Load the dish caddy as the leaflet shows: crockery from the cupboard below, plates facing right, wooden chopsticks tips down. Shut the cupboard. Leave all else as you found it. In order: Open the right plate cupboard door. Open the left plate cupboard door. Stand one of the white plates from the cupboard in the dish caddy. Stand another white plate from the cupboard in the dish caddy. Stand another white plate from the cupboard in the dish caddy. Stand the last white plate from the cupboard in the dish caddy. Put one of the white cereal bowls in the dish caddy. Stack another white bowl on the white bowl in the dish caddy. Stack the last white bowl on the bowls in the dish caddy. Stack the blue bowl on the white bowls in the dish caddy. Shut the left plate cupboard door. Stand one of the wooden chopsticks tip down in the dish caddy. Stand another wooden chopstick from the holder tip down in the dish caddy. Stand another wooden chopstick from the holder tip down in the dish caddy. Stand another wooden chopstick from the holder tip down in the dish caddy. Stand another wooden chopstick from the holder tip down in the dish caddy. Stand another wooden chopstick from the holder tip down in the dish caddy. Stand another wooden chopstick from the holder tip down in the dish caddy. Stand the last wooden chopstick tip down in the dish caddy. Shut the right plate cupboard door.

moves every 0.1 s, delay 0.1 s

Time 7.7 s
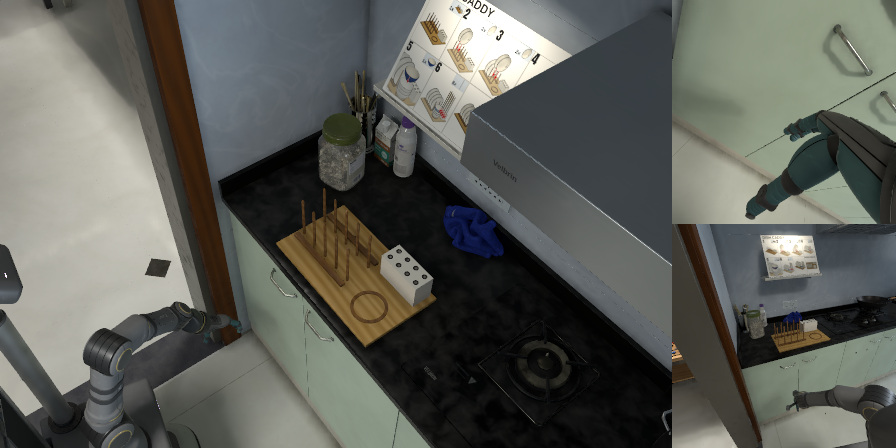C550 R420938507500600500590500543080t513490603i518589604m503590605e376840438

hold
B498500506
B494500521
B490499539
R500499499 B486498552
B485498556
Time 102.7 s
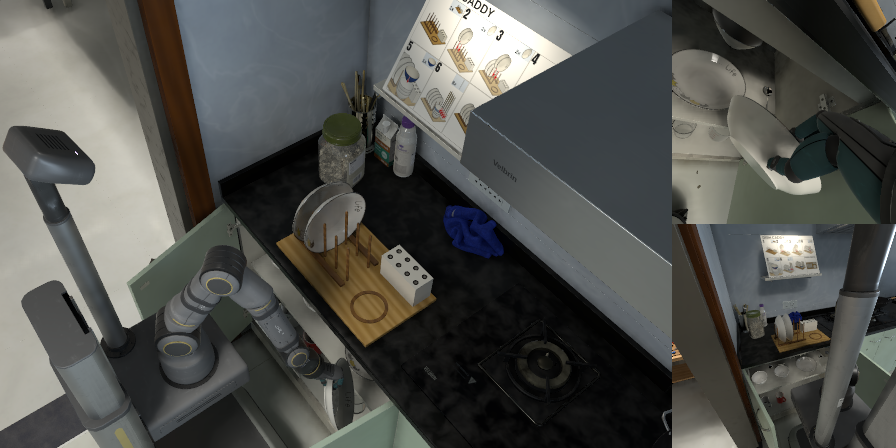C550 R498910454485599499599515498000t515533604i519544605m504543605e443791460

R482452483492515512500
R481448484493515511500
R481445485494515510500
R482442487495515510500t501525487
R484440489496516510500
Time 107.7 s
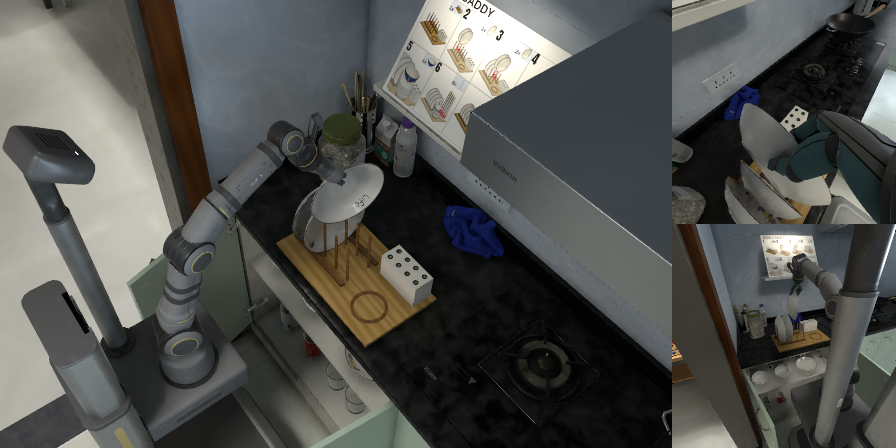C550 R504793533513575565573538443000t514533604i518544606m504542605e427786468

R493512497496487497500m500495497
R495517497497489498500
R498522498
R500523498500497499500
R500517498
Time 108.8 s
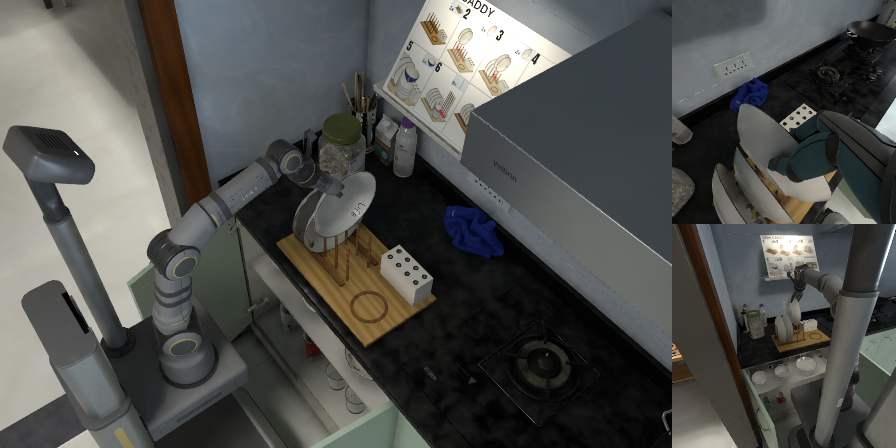C550 R502804532505577563582533453000t513533604i518544606m504543605e419784464

R503512497500500500500
R505526495
R505542494
R503549495
R501553497
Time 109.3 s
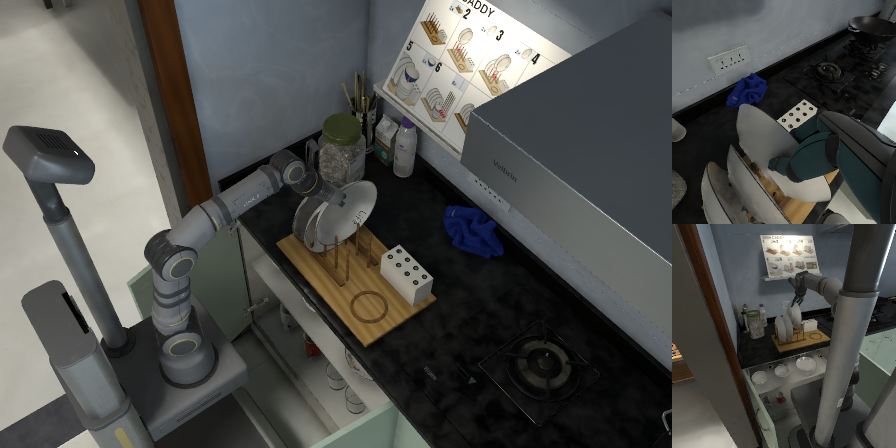C550 R503813531505577563582533453000t513533604i518544606m504543605e418783463

R500552499
R500544499
R500532499
R500517499500500500500
R500507499
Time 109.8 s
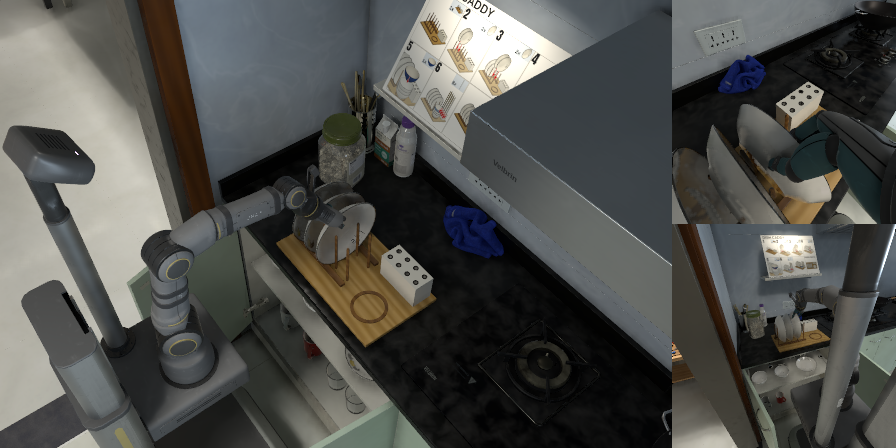C550 R503832530505577563582533453000t513533604i518545606m504543605e416783462

hold
hold
R502500499t498519491i499484492m500496498
R502501498t499507498i500495498m500499500
Rt500499500i501501500m500501500
R502498496t500499500i501502500
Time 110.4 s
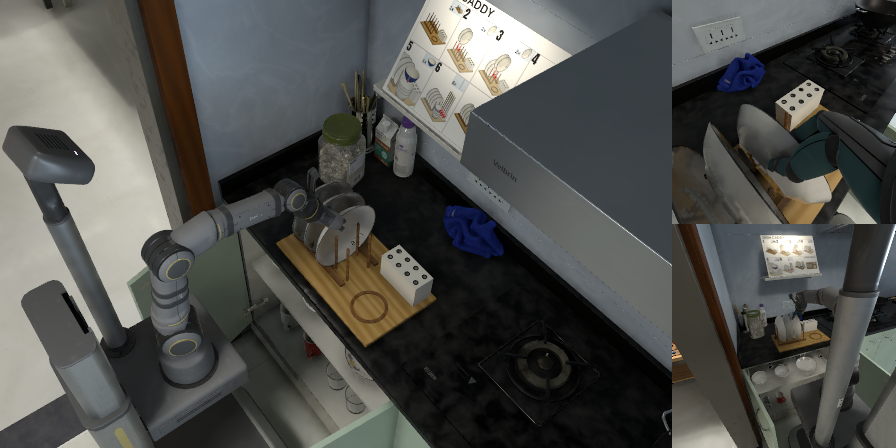C550 R503833530505577563582533453000t513532604i517545606m504543605e417783462

R504485483t500499500i500502500m500502500
R507472466499499500500t499499500i500502500m500503500
R509475453496499499500t499495500i500506500m500507500
R509492448493498499500t499497499i500503499m500504500
R508516448489497499500t499495499i500505499m500506500
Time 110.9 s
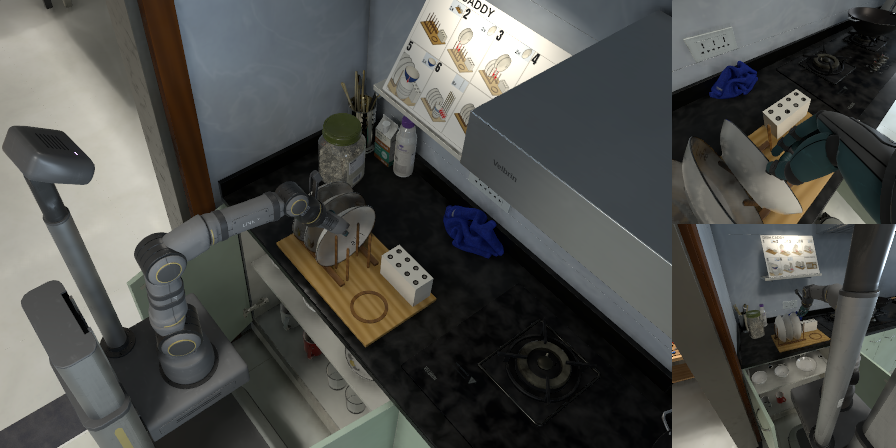C550 R505827521505578563582532453006t513529605i518549606m504547605e413783460

R507533449487495499500t500498500i500502500m500503500
R505544450486494499500i500503500m500504500
R503548451485493499500t500499500
R501549450485493499500i500501500
R499548450484493499500t500499500
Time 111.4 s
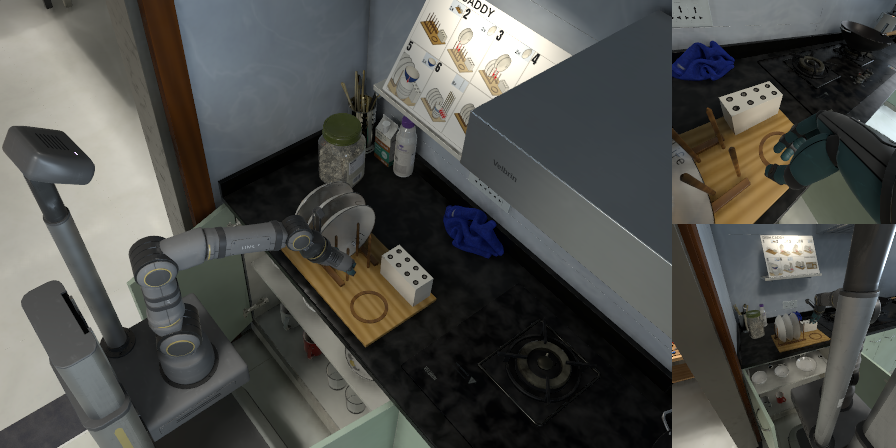C550 R507842497503589546587521455016t513525604i518554605m504553605e410783458

R497547448485493499500
R496546448485493499500m500501500
R495546448485492500500
R495546449485491500500i500501500
R495547449485491500500
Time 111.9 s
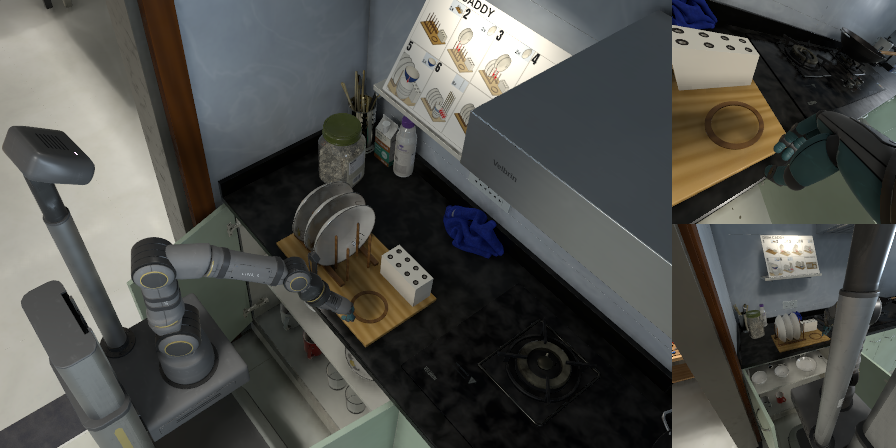C550 R506860477500596529591512460017t513524604i518554605m504554605e410783457

R496549451486490500500
R497551454487489501500
R498554458488487501500
R499558463490484501500
R499562471492482500500
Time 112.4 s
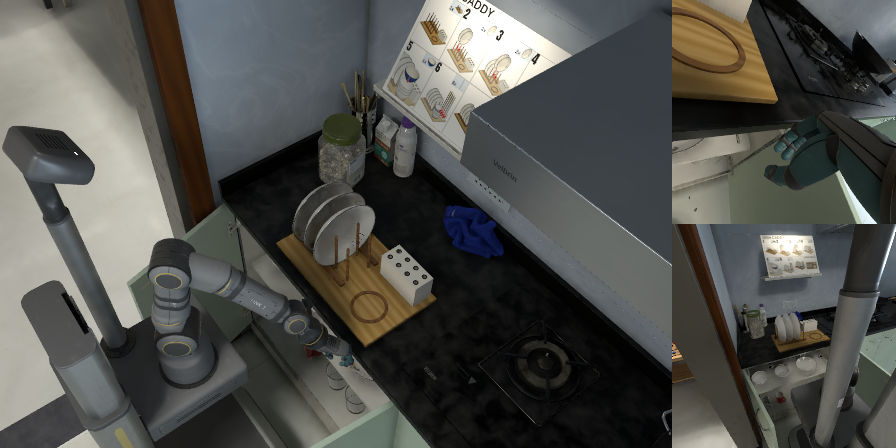C550 R505883455497600507597505475018t513524604i518555605m504555605e420783457

R501562483495479498500
R503560496497478497500e558524497
R506556508500477495500e557528498
R508552518503477493500e554533499
R510547525505477492500
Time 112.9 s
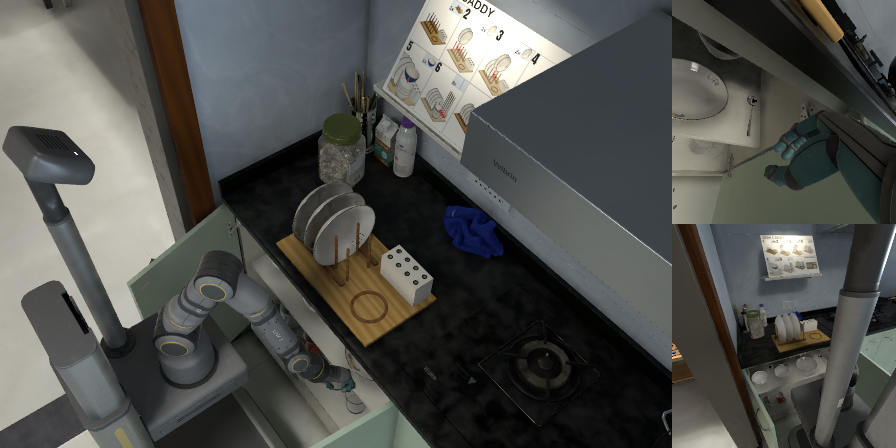C550 R506909450499600500600501506018t513524604i518555605m504555605e443791456

R512543530506478491500
R514540533506479490500
R515538535507479489500
R515537535507479488500
R514535536507480487500
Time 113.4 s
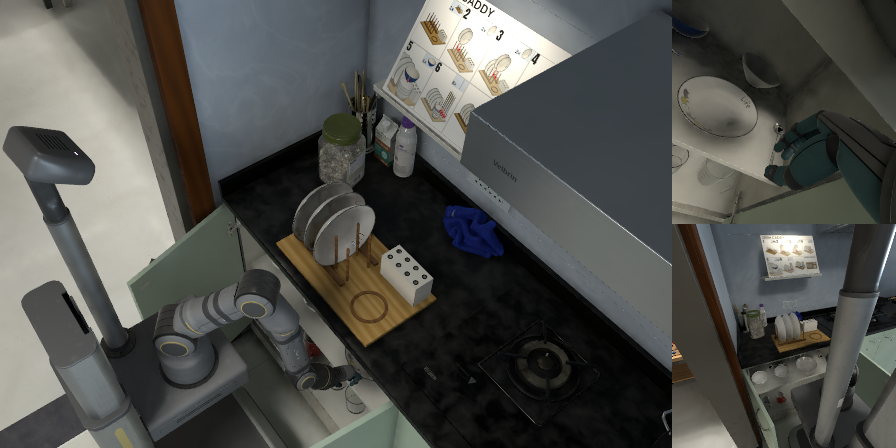C550 R511927463511599510592486536018t513524604i518555605m504555605e462807455

R512535536507480487500
R510534536507480487500
R507535535507480487500
R505534535507480487500
R502533534507480487500
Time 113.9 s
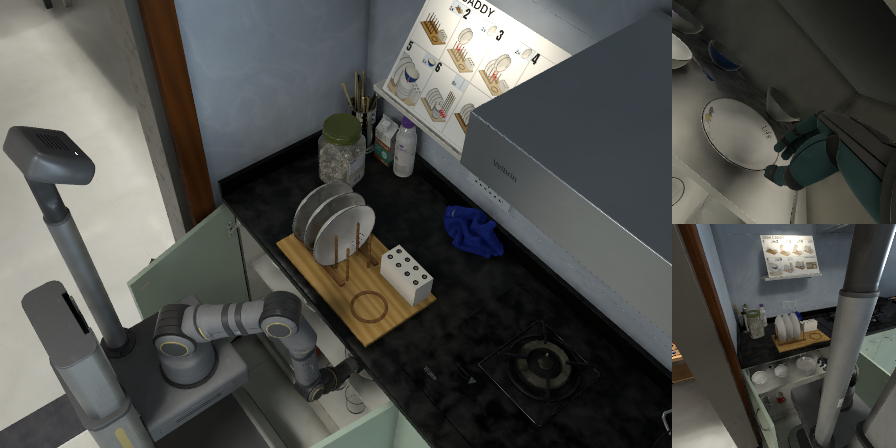C550 R516941479523594525573466559018t513524604i518555605m504555605e473827455

R501531532506481487500
R499522522504487491500
R499511512
R500502504501498498500
hold
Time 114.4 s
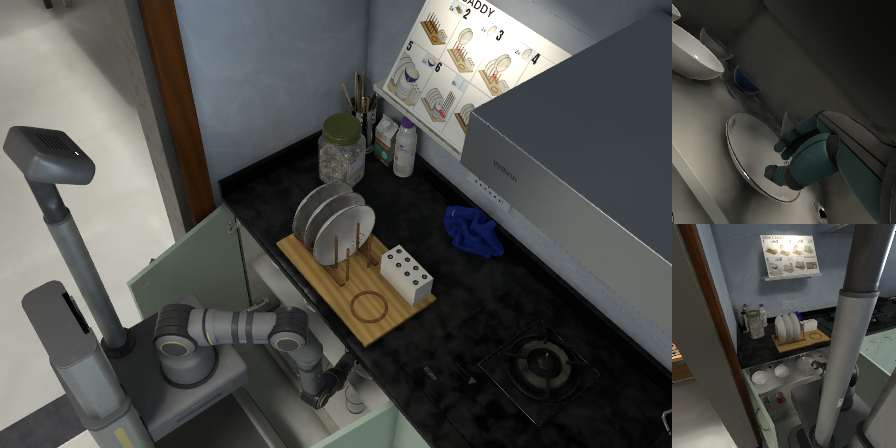C550 R516951489529588536555453569018t513524604i518555605m504555605e477845456

hold
hold
R502519506t500502500i500499500
R505537512500500501500t500506499i500497499m500499500
R507544516t500501500i500499500m500500501
R510537514t500505499i500497500m500498500
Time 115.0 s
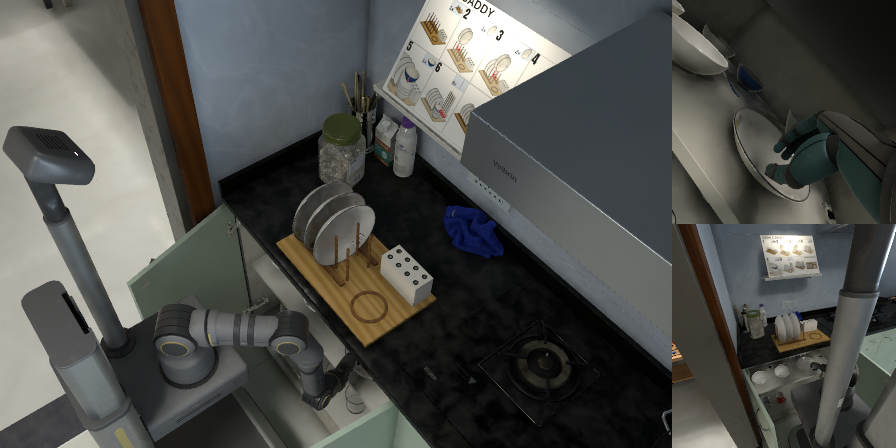C550 R517956491529588537554453569015t513526604i518554605m504554605e477850457

R511528512t500497501i500501501m500499500
R512522511
R509513507
R505506504
hold
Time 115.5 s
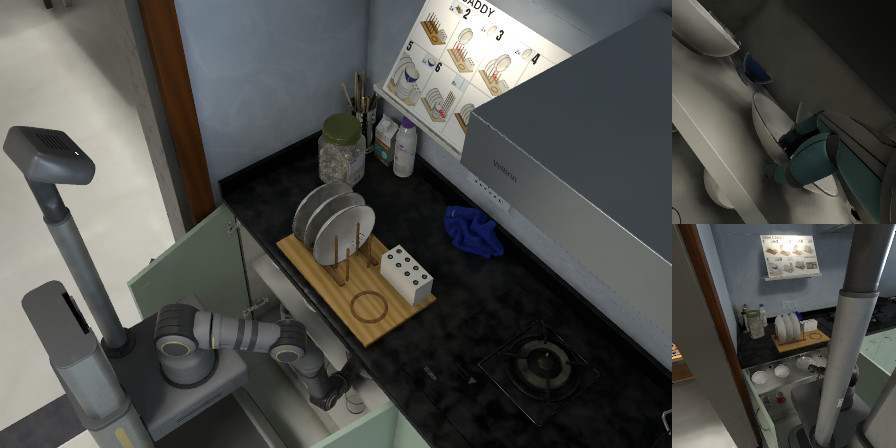C550 R521969496529588537555453569016t513525605i518554606m504553605e475864459

Rt500504500i500496500m500497500
Rt500506500i500494500m500495500
Rt500506500i500494500m500495500
Rt500506500i500493500m500495500
Rt500506499i500499499m500495500
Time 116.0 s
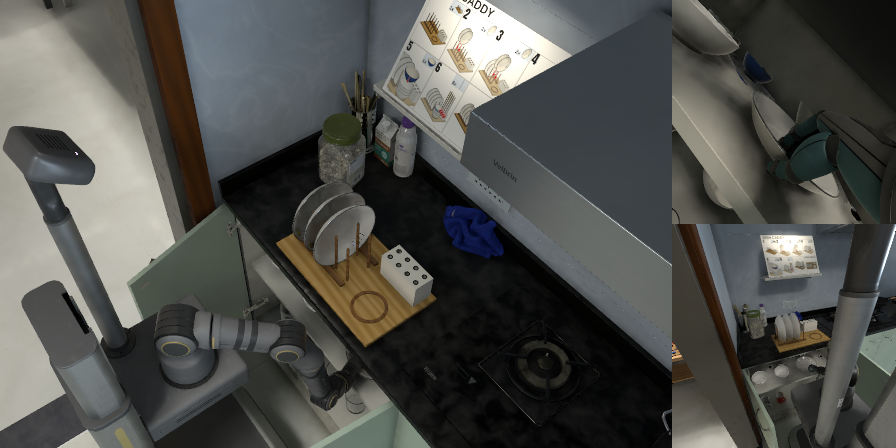C550 R522969497529588537555453569006t513530605i518550606m504549605e475865459

Rt500501500m500495500
Rt500506498i499493498m500498499
Rt501515494i499487496m500496497
Rt502523490i499483494m500493495
Rt502524489i499482493m501492496
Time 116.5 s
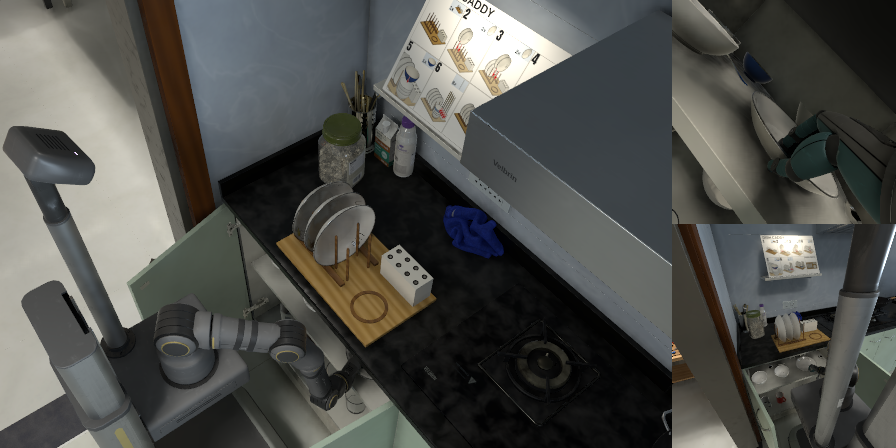C550 R522969497529588537555453569003t513532605i518547606m503547606e475864459

R499499500
R499489500
R500476499500501500500
R499464498501502499500
R498458498503503497500
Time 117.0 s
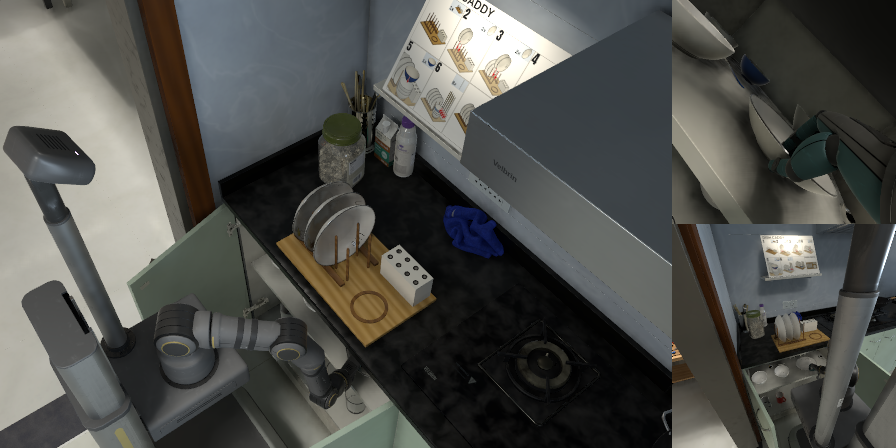C550 R521964496530588537555452569000t512533604i514545606m504545605e475861459

R496455497505504495500
R495453497506504494500
R495451497507505494500
R495451497507505494500
R495451497508505493500
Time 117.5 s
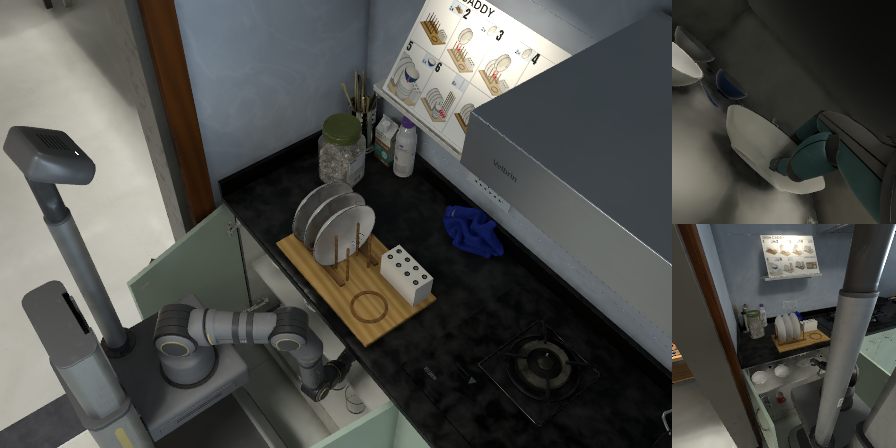C550 R520947495537584540556445563000t512534604i514545605m504545605e477846456

R495453496508505494500
R497466497506503495500
hold
hold
R500498500501500499500i502485493m499493496
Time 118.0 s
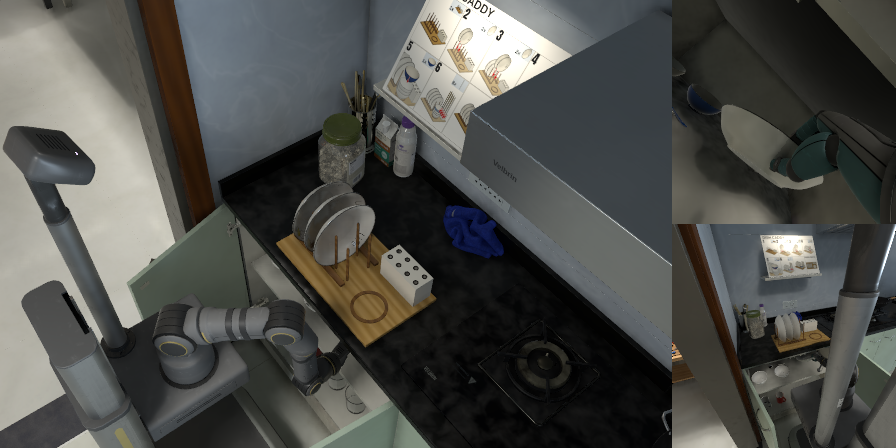C550 R519931494545577545555437554000t511534604i514544605m504545605e475834454

hold
hold
R493501488498505505500t505525487i500484492m501492495
R487503476495510511500t505526487
R482502465493513515500m501491495
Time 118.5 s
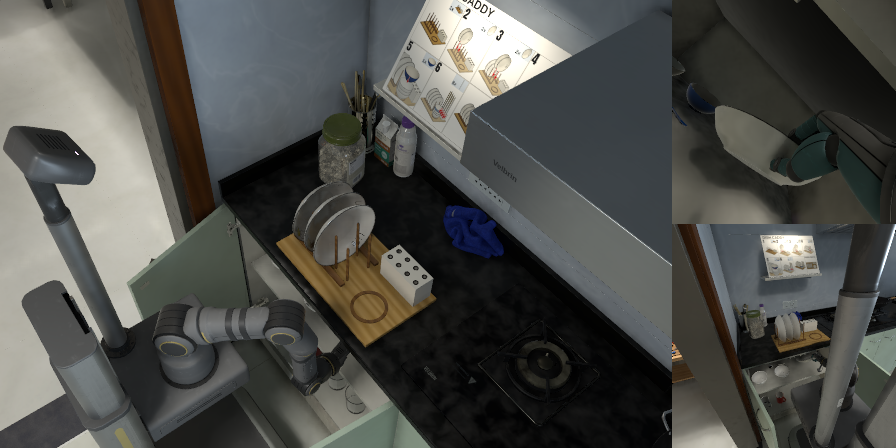C550 R518931494545578544556437554000t511534604i517544605m503546605e475833453

R482499464492514517500i498486493m500490494
R483493463492514517500i498487494m500489494
R484488464491515517500t507526487
R485484465491515516500i499485493m502490495
R486482467491515516500i502482491m502492495
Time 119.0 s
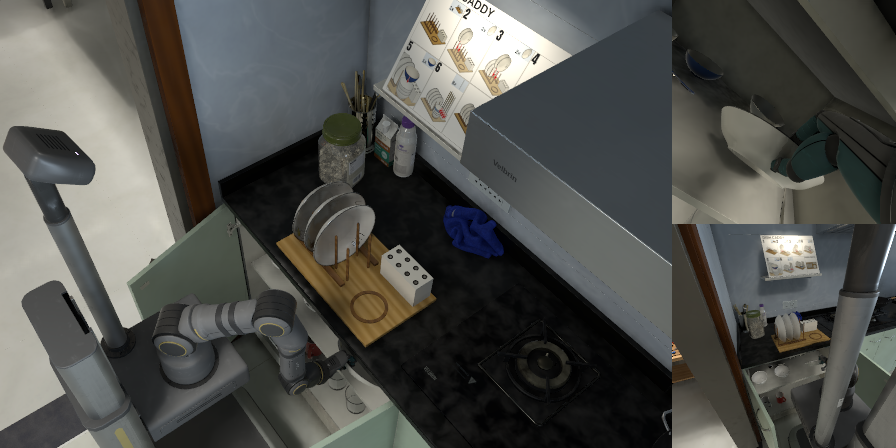C550 R510930477530592524581462545000t511534604i514544605m502545605e470821451

R487481470492515517500
R488480473492515517500t504526487i498484493
R489480475492515517500
R489479476492515517500
R489477477492516517500
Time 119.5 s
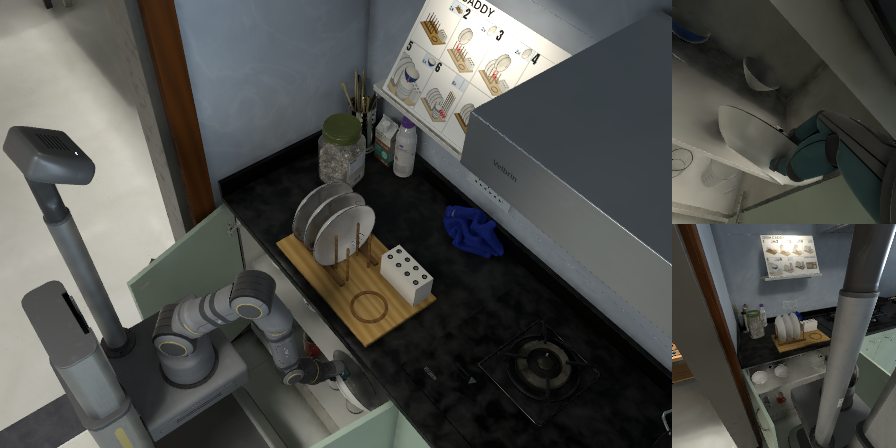C550 R504923464509599508595489529000t512534604i517544606m503546605e460805453

R488474479492516516500
R487470480492516516500
R487465481492516515500
R485460481492516515500
R484456482492516514500
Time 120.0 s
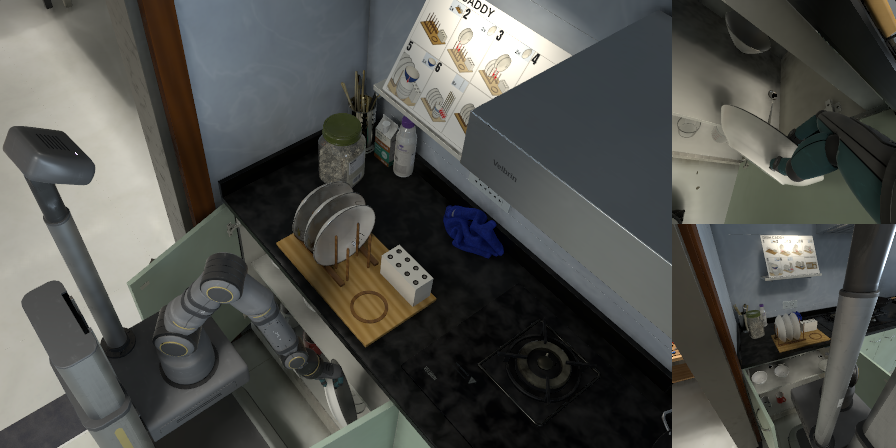C550 R498912454486599497599514506000t512534604i517544606m503546605e445793455

R483452483492516513500i499484492m501490495
R483449484493516512500
R483445484494516511500
R484442485495516510500
R486438486496516510500m500489493
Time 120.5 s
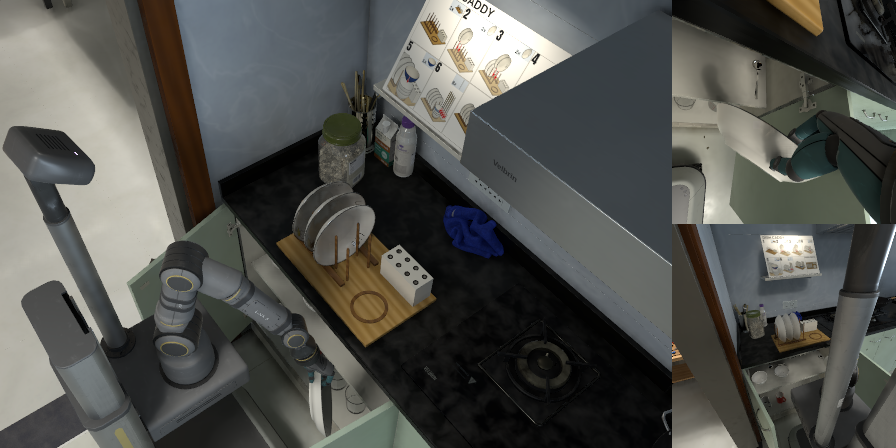C550 R490891447468595494593530481000t512535604i517544605m504546605e426785457

R489435487497517509500
R492432489499517508500
R496430493500518506500m499488493
R500429498502518504500
R504429505504517502500
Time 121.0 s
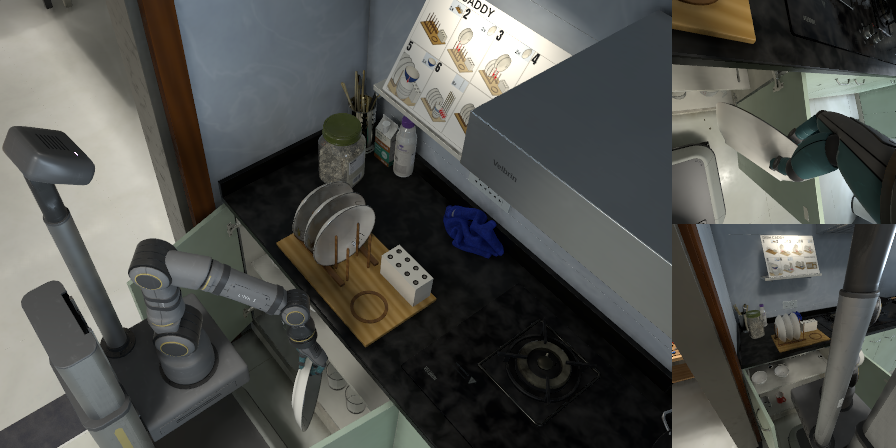C550 R485864443458591501582539458000t512535604i517544605m508546605e410783457

R509431513505516499500t505525487m496486492
R513434522506515497500
R517439530507514494500
R519444537508512493500t506525487m498488493
R521449543509511492500
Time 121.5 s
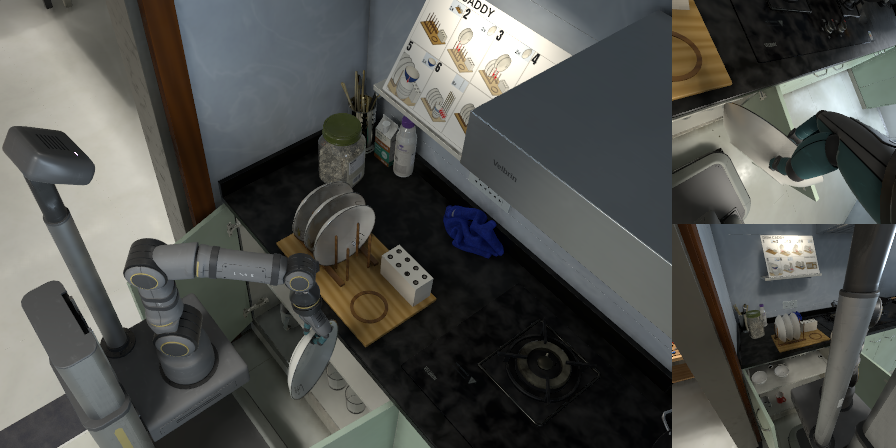C550 R489839449462591516573541445000t513534604i517544605m505545604e408783457

R522453547509510491500
R522457549510509490500m497487492
R521459551510508489500
R521461551510508489500
R520463550510507490500t505526487m500491495
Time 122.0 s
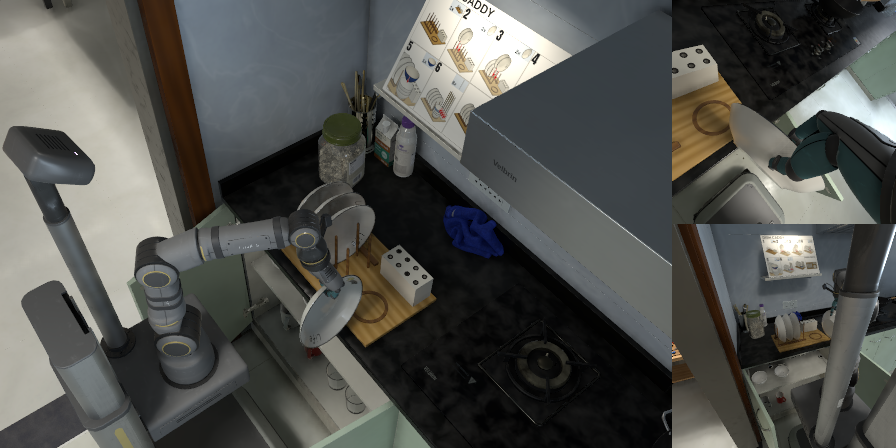C550 R498820469478592533570539439000t514534604i517544605m504544604e412783458

R519467548510506490500m500493496
R518470545509506490500
R516473542508505490500
R514476539508504491500
R512479535508504492500t503525487i499482491m501494496
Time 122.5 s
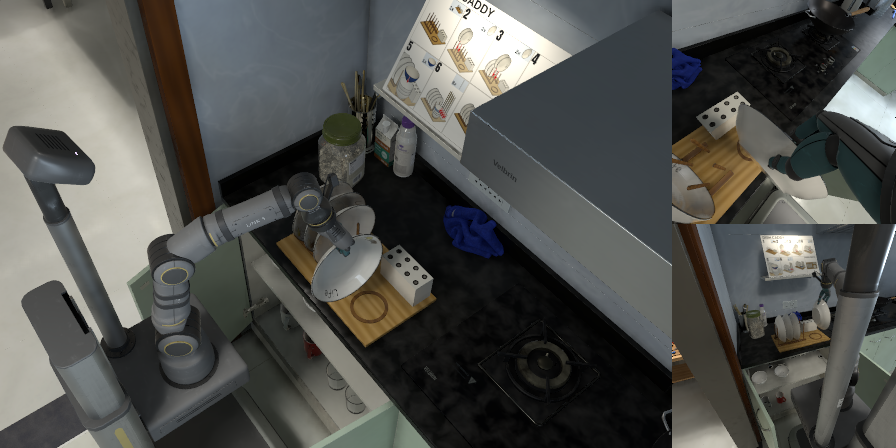C550 R506806490495589546569537438000t514535604i517545606m503544604e418783460

R511481534508503493500
R509483531507503494500
R507485529506502495500
R505487527506501495500
R504489526506501496500
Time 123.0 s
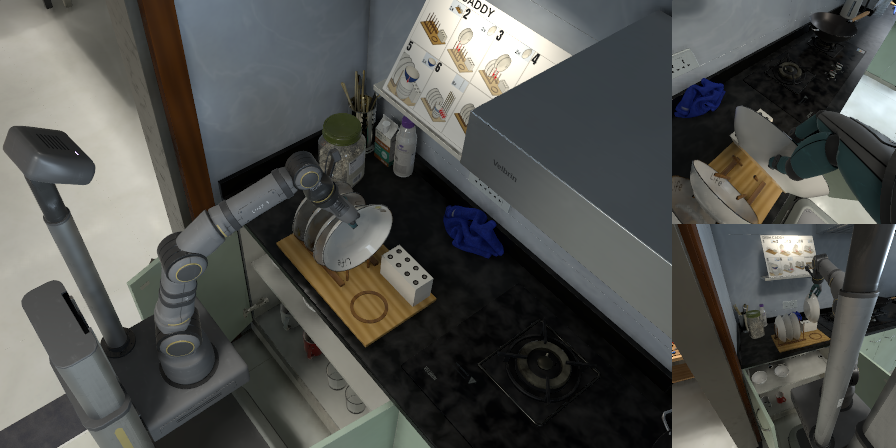C550 R511798505506583556570536438000t514535604i518546606m504545604e424784463

R503491525505500496500
R502492524505500496500
R501494522505500497500
R500494522505500497500
R500494522504500497500
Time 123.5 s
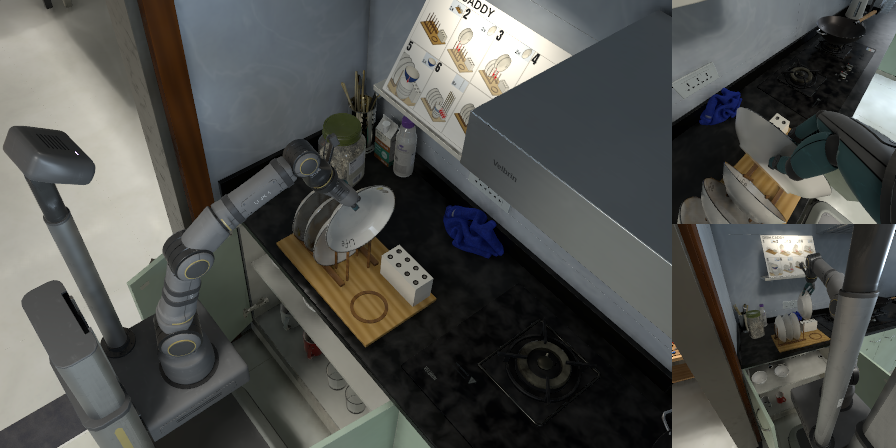C550 R512795515510579561571537441000t514535604i518546606m504545603e426785465

R500495521504500497500
R500495514
hold
R500498501
hold
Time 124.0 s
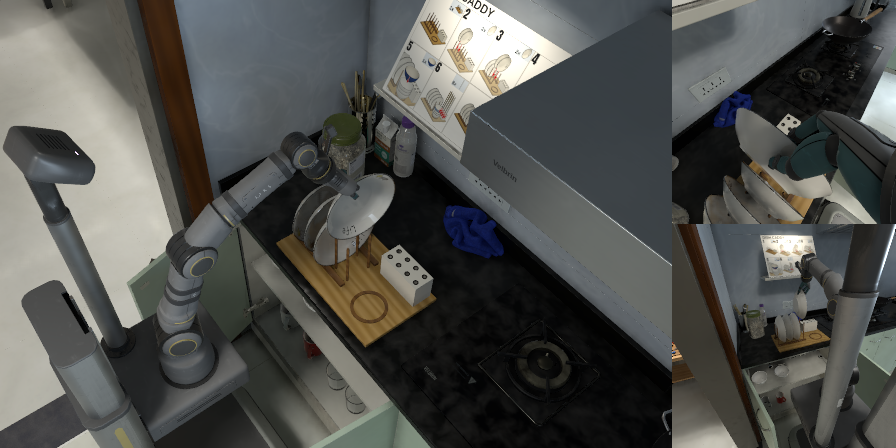C550 R512793523512575564572538442000t514535604i518546606m504544603e428786466

Rt502525487m500493497
hold
R499503499501499500500
R496509498501498500500
R495518498502497500500m501494497
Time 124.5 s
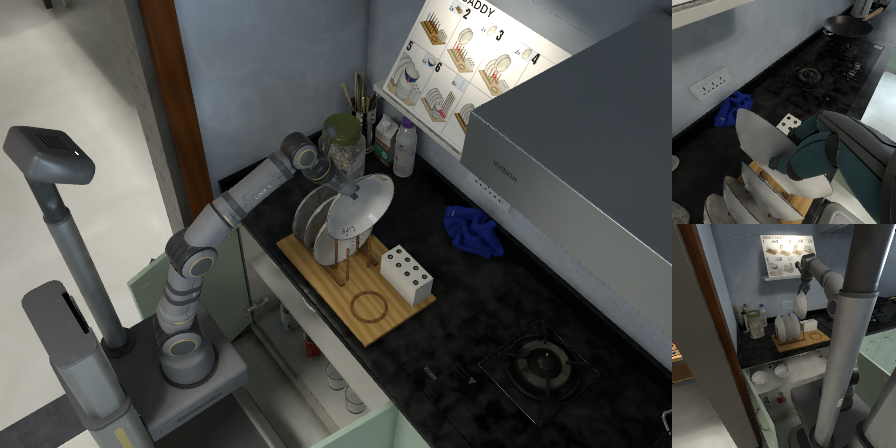C550 R511794523512575565573538443000t514535604i518546606m503544604e428786466

R496524497
R499523498
R500515498
hold
R500500499500500500500
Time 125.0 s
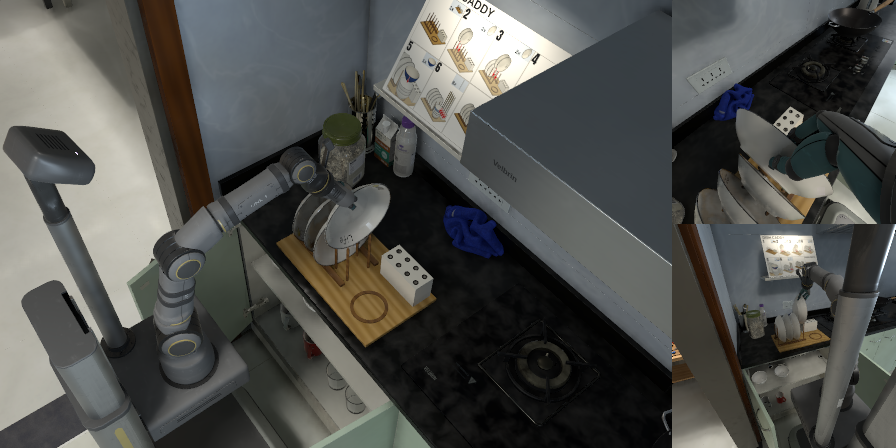C550 R510802522510574566574539445000t514535604i518546606m504545604e422784464

hold
hold
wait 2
R502512498
R504526496500499500500
R504541495t501525487
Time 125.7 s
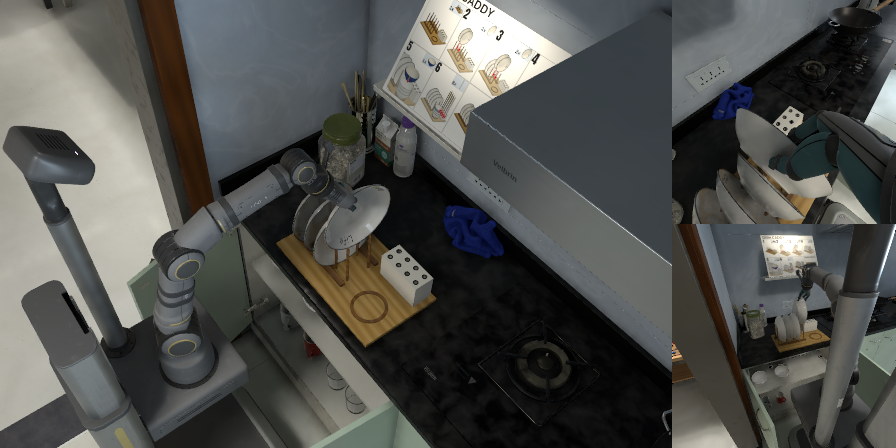C550 R510803522510574566574539445000t514535604i518546606m504545604e422784463

R503549495
R502553497499500500500
R501552498
R500544499
R500532499
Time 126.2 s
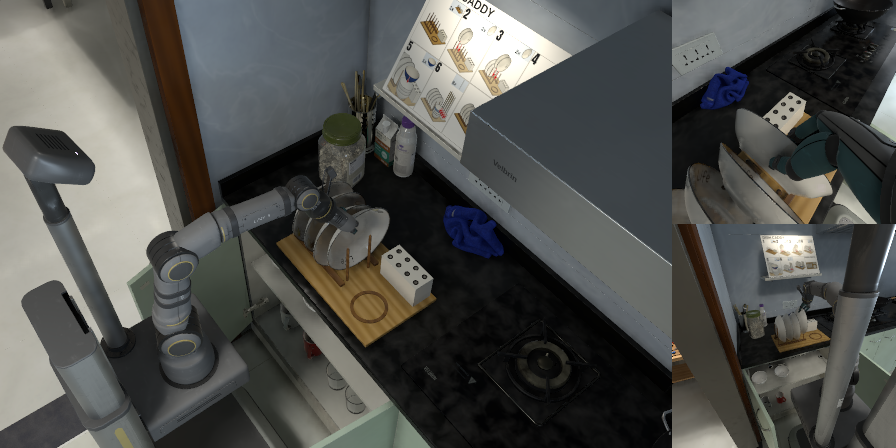C550 R511825521509575565574538445000t513535604i518546606m504545604e419784462

R500517499
R500507500
hold
hold
hold
